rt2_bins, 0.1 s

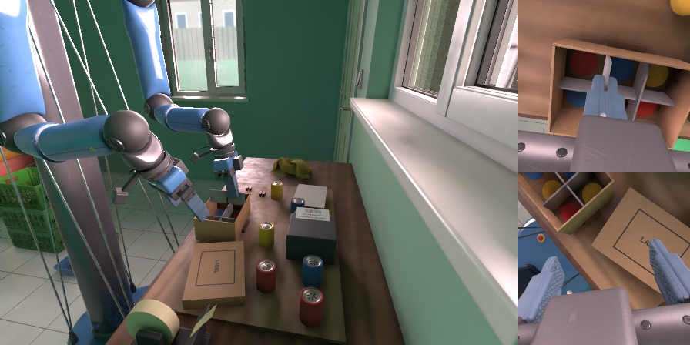R 370 -174 969, 24 40 -88, 86 -51 0, 94. L 417 28 906, 18 0 -98, 0 -100 0, 1. Base. Camera 643 -684 1282, -19 90 -38, 98 20 -1

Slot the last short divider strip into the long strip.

0 128 128 128 128 128 128 0 127 128 122 128 128 128 255 128 128 128
